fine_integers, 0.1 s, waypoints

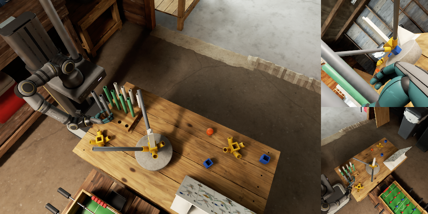R 422 -79 849, 24 97 7, 97 -24 0, 37, tips 8 15 104, 18 64 105, 3 64 105. Base. Camera 1018 -410 1918, -28 42 -87, 86 51 -3
42191,-7949,84923,-13210,-10388,-14244,3714,843,1466,10445,1767,6435,10526,301,6446,10504,0,0,0

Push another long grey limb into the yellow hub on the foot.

42191,-7949,84923,-13218,-10368,-14246,3276,939,2173,10444,1765,5985,10574,303,5989,10552,28,-52,1
